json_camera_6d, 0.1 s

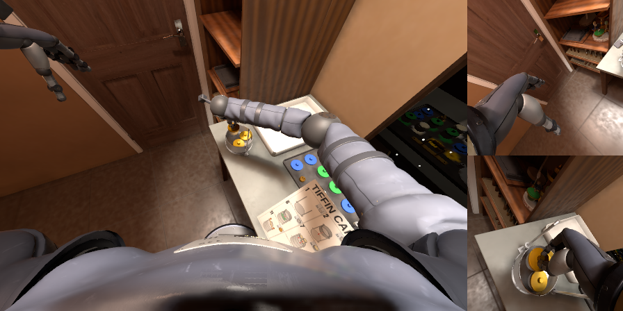R 2 -147 738, 0 51 86, 56 -71 42, 2, tips 15 33 124, 16 57 126, 7 45 63, -10 42 56, -22 42 51. L -403 -188 391, 0 51 86, 1 86 -51, 96, tips 15 12 123, 21 -106 124, 4 -106 125, -13 -107 122, -28 -104 102. Base. Camera 1484, 0 -51 -86
{"right": {"position": [0.002, -0.147, 0.738], "rotation": [-0.830, -0.482, 0.280, 0.558, -0.715, 0.422], "gripper": 0.002, "thumb": [0.015, 0.033, 0.124], "index": [0.016, 0.057, 0.126], "middle": [0.007, 0.045, 0.063], "ring": [-0.010, 0.042, 0.056], "little": [-0.022, 0.042, 0.051]}, "left": {"position": [-0.403, -0.188, 0.391], "rotation": [1.000, -0.005, 0.003, 0.006, 0.862, -0.507], "gripper": 0.096, "thumb": [0.015, 0.012, 0.123], "index": [0.021, -0.106, 0.124], "middle": [0.004, -0.106, 0.125], "ring": [-0.013, -0.107, 0.122], "little": [-0.028, -0.104, 0.102]}, "base": [0.000, 0.000, 0.000]}

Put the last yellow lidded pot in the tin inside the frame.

{"right": {"position": [0.002, -0.143, 0.745], "rotation": [-0.830, -0.483, 0.280, 0.558, -0.715, 0.422], "gripper": 0.000, "thumb": [0.017, 0.047, 0.120], "index": [0.018, 0.045, 0.121], "middle": [0.006, 0.045, 0.063], "ring": [-0.010, 0.042, 0.057], "little": [-0.021, 0.042, 0.051]}, "left": {"position": [-0.403, -0.188, 0.391], "rotation": [1.000, -0.005, 0.003, 0.006, 0.862, -0.506], "gripper": 0.096, "thumb": [0.015, 0.012, 0.123], "index": [0.021, -0.106, 0.124], "middle": [0.004, -0.106, 0.125], "ring": [-0.013, -0.107, 0.122], "little": [-0.028, -0.104, 0.102]}, "base": [0.000, 0.000, 0.000]}
